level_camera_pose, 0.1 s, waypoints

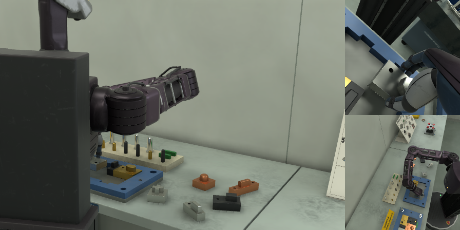R -231 490 1331, 0 100 0, -49 0 -87, 44, tips 14 11 105, 20 68 106, 5 67 105, -9 36 47, -18 35 43. Base. Camera 1371, 1 25 97, 100 -3 0
R442623583500600500451500413044t500500500i500500500m500500500r500500500l500500500 B500500500

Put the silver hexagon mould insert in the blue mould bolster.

R442623583500600500451500413029t502530492i498484497m500485496r500499500l501499500
